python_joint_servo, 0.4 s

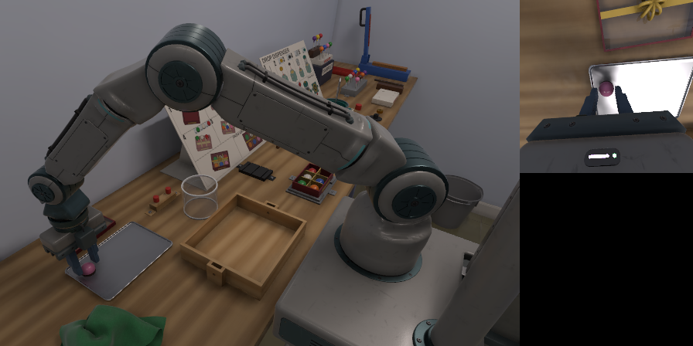R joints -30 58 -6 79 7 43 21, 604 269 35, 0 0 -100, 1 -100 0, 31. Torso joints 594. Base. Camera 50 521 636, 39 -73 -56, -86 -50 6
arm.servo_j([-0.520, 1.021, -0.100, 1.385, 0.130, 0.742, 0.365])
arm.gripper.move(0.031)
torso.move(0.594)
base.move(0.000, 0.000, 0.000)

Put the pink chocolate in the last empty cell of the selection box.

arm.servo_j([-0.521, 1.028, -0.100, 1.381, 0.131, 0.739, 0.365])
arm.gripper.move(0.024)
